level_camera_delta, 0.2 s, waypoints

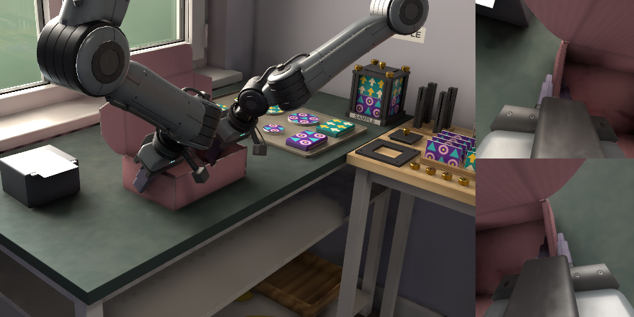R -32 554 1278, -43 83 36, 64 0 77, 13. L -173 548 1102, -44 83 36, 63 0 78, 13. Base. Camera 1330, 2 40 92, 100 -4 0

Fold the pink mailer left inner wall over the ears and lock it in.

R500507499501499501494 L495513501501499501494
